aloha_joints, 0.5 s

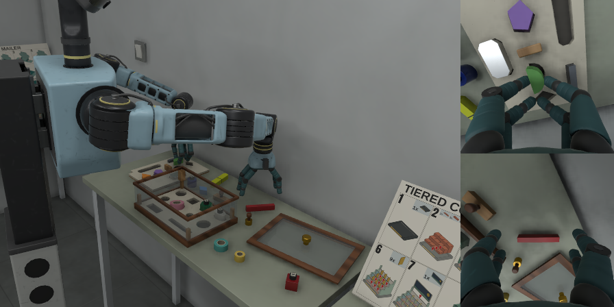R joints 84 10 -104 57 -87 73 -115, 565 -62 71, 0 0 -100, 95 -30 0, 108, tips 19 -63 131, 19 62 132, -19 62 131, -19 -62 131. L joints 75 64 -97 103 -101 71 130, 447 302 47, 0 0 -100, 3 100 0, 17, tips 19 16 130, 19 -17 131, -19 -9 128, -19 7 128. Torso joints 746. Base. Camera -111 -1037 704, 46 80 -40, 88 -48 4
[1.306, 1.110, -1.697, 1.790, -1.771, 1.246, 2.261, 0.15, 0.019, 0.016, 0.130, 0.019, -0.017, 0.131, -0.019, -0.009, 0.128, -0.019, 0.007, 0.128, 1.461, 0.177, -1.824, 0.994, -1.514, 1.283, -2.012, 0.97, 0.019, -0.063, 0.131, 0.019, 0.062, 0.132, -0.019, 0.062, 0.131, -0.019, -0.062, 0.131, 0.746, 0.000, 0.000, 0.000]

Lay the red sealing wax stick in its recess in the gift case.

[1.294, 1.105, -1.702, 1.777, -1.782, 1.230, 2.258, 0.02, 0.019, 0.011, 0.128, 0.019, -0.008, 0.127, -0.019, -0.009, 0.127, -0.019, 0.007, 0.127, 1.440, 0.164, -1.829, 0.967, -1.521, 1.266, -2.021, 0.97, 0.019, -0.063, 0.131, 0.019, 0.062, 0.131, -0.019, 0.063, 0.131, -0.019, -0.063, 0.131, 0.746, 0.000, 0.000, 0.000]
